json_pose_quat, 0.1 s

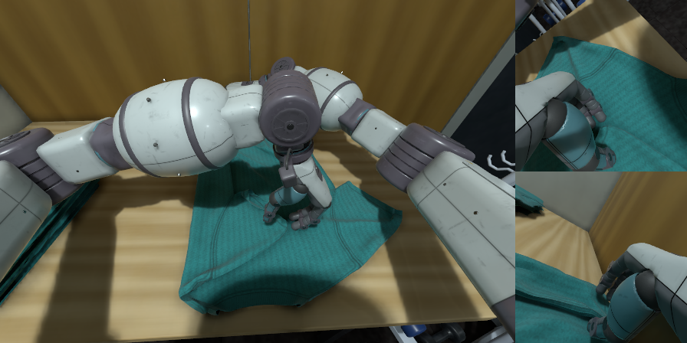R 964 66 35, 6 41 -91, 24 88 42, 41, tips 21 28 153, 30 89 155, 5 89 155. L 513 -75 40, 0 42 -91, -3 91 42, 47, tips 21 -24 154, 30 -92 154, 6 -91 155. Base. Head -3 44. Camera 260 -4 431, 72 -4 -70, -5 -100 0
{"right": {"position": [0.964, 0.066, 0.035], "rotation": [0.005, 0.127, 0.969, 0.214], "gripper": 0.041, "thumb": [0.021, 0.028, 0.153], "index": [0.030, 0.089, 0.155], "middle": [0.005, 0.089, 0.155]}, "left": {"position": [0.513, -0.075, 0.040], "rotation": [0.006, -0.016, 0.977, 0.214], "gripper": 0.047, "thumb": [0.021, -0.024, 0.154], "index": [0.030, -0.092, 0.154], "middle": [0.006, -0.091, 0.155]}, "base": [0.000, 0.000, 0.000], "head": [-0.052, 0.769]}

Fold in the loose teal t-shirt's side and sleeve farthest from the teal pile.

{"right": {"position": [0.964, 0.060, 0.037], "gripper": 0.042, "thumb": [0.021, 0.026, 0.153], "index": [0.030, 0.090, 0.155], "middle": [0.006, 0.089, 0.155]}, "left": {"position": [0.513, -0.076, 0.043], "gripper": 0.048, "thumb": [0.022, -0.023, 0.154], "index": [0.030, -0.092, 0.155], "middle": [0.006, -0.092, 0.155]}}
